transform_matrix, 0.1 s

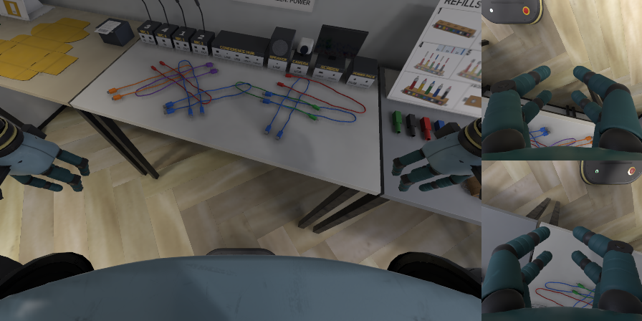R 286 -371 192, 0 0 -100, 0 100 0, 27, tips 19 -22 131, 19 21 131, -19 21 131, -19 -21 131. L 286 369 192, 0 0 -100, 0 100 0, 27, tips 19 22 131, 19 -21 131, -19 -21 131, -19 21 131. Base. Head 0 60. Camera 115 -1 570, 50 0 -87, 0 -100 0
right matrix: -1.000 0.000 0.000 0.286 0.000 1.000 0.000 -0.371 0.000 0.000 -1.000 0.192; gripper: 0.027; thumb: 0.019 -0.022 0.131; index: 0.019 0.021 0.131; middle: -0.019 0.021 0.131; ring: -0.019 -0.021 0.131
left matrix: -1.000 0.001 0.000 0.286 0.001 1.000 0.004 0.369 0.000 0.004 -1.000 0.192; gripper: 0.027; thumb: 0.019 0.022 0.131; index: 0.019 -0.021 0.131; middle: -0.019 -0.021 0.131; ring: -0.019 0.021 0.131
base: 0.000 0.000 0.000
head: -0.001 1.049

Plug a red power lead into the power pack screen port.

right matrix: -1.000 0.000 -0.002 0.286 0.000 1.000 -0.001 -0.371 0.002 -0.001 -1.000 0.192; index: 0.019 0.022 0.131; middle: -0.019 0.022 0.131; ring: -0.019 -0.022 0.131
left index: 0.019 -0.022 0.132; middle: -0.019 -0.022 0.132; ring: -0.019 0.022 0.132
base: 0.016 0.005 -0.005
head: -0.001 1.047
